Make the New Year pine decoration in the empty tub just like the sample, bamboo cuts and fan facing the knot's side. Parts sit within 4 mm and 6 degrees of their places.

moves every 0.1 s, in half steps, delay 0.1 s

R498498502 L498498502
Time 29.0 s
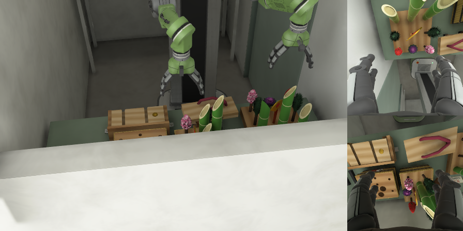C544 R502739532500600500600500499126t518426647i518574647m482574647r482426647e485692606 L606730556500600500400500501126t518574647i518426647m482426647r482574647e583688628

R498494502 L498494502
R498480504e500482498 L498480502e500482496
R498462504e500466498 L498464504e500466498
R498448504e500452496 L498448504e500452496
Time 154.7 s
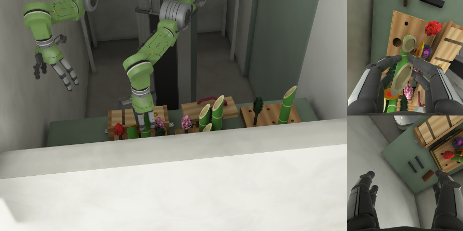C544 R391719526500600500588500452126t518426647i518574647m482574647r482426647e410678598 L469747496500600500466500594010t519511647i518486646m482484646r482515646e498682567

hold
hold
L501498502500506500500
L501498502500512500500
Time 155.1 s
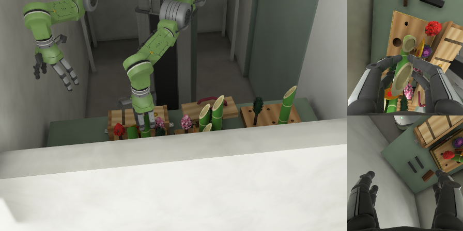C544 R391719526500600500588500452126t518426647i518574647m482574647r482426647e410678598 L469747496500600500466500594009t520511646i518486646m482486646r482514646e498682567

L501498502500522500500
L499498503500530500500
L499498503500534500500
L501498502498536501500
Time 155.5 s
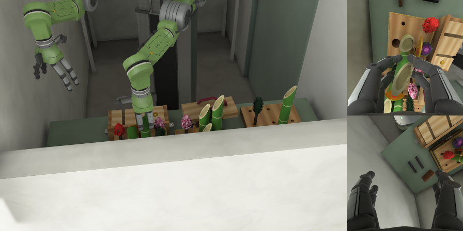C544 R391719526500600500588500452126t518426647i518574647m482574647r482426647e410678598 L469748496500600500477500597009t520511646i518486646m482486646r482514646e498682567

L501498502498538501500
L501498504500538500500
L501498504500532500500
L501498502500526500500
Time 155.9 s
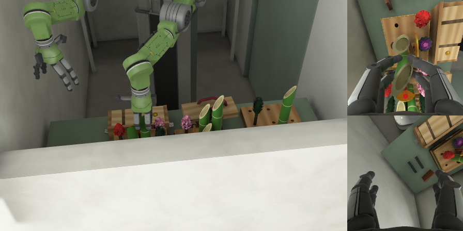C544 R391719526500600500588500452126t518426647i518574647m482574647r482426647e410678598 L468748496500600500507500600009t520511646i518486646m482486646r482514646e498683568

L501502502500518500500
L501504502
L501504504500502500500t498490495i501515494m501516493r501484493
hold
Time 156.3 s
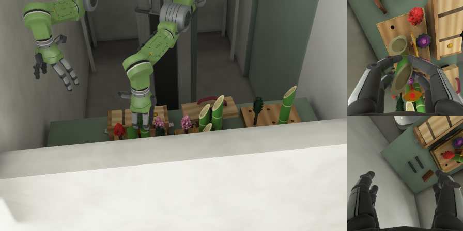C544 R391719526500600500588500452126t518426647i518574647m482574647r482426647e410678598 L468748496500600500520500598009t520511646i518486646m482486646r482514646e498684567

Li501515493m501516493r501484493
Li501515494m501515494r501485494
Lt499492497i501511496m501512496r501488496
Lt499497499i500504499m500504499r500496499
Lt500501500i500499500m500499500r500501500
Lt500501500i500499500m500499500r500501500
Lt500502500i500498500m500498500r500502500
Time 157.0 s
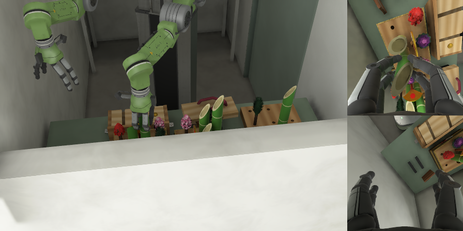C544 R391719526500600500588500452126t518426647i518574647m482574647r482426647e410678598 L468748496500600500520500598010t520512646i518485646m482485646r482515646e498684567

Lt500502500i500498500m500498500r500502500
Lt499507500i500494500m500494500r500505500
Lt499514500i500488500m500488500r500512500
Lt498513500i500487500m500488500
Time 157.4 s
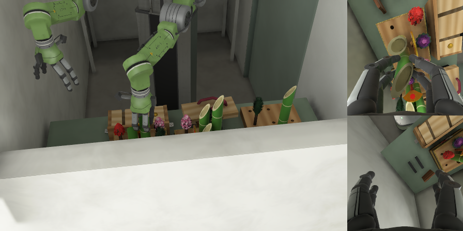C544 R391719526500600500588500452126t518426647i518574647m482574647r482426647e410678598 L468748496500600500520500598020t520517647i518481646m482481647r482519647e498684568

L501498502t499507500i500494500m500494500r500506500
Lt499501500i500499500m500499500r500501500
Lt500499500i500502500m500502500
Lr500499500
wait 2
